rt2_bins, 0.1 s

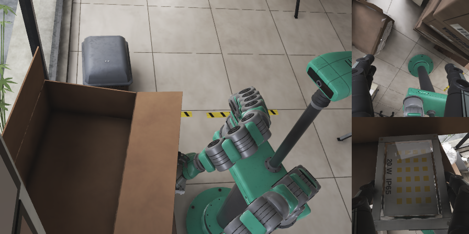R 605 51 1288, 52 -30 -80, -49 -87 1, 118, tips 0 -69 146, 12 66 146, -12 67 146. L 569 378 1162, 0 0 -100, 21 -98 0, 126, tips 0 75 145, 12 -74 147, -12 -74 147. Camera 962 551 2471, -33 -49 -81, -91 39 14

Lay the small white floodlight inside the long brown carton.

0 116 132 134 124 123 128 46 128 128 128 128 128 128 128 128 128 128 128 128 128 128 128 0 128 128 128 128 128 128 128 128 128
